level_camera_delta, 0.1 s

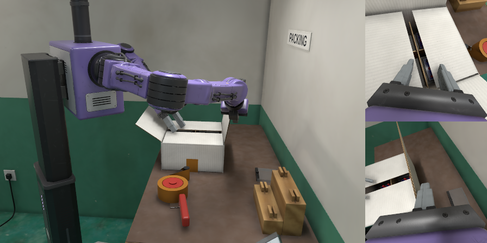R 211 371 1124, 20 70 68, 96 -1 -27, 0. L -17 455 1258, 56 76 -32, -51 1 -86, 60. Base. Camera 601, 0 32 95, 100 -1 0

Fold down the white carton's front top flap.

R449496505498500502501 L500501500500500500500 B500500500
